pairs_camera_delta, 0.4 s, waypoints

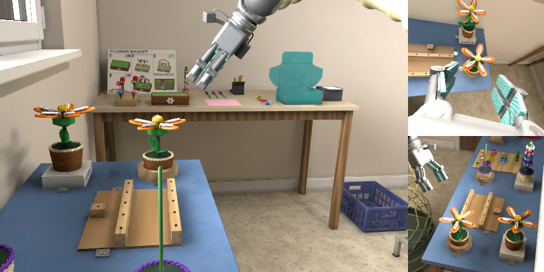R -6 -145 900, -60 71 37, 19 -32 93, 80. Camera 377, 2 -96 -27

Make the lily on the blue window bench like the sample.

position x=+16 y=-1 z=-4 rotation rx=+0.9 ry=-0.8 rz=+2.9
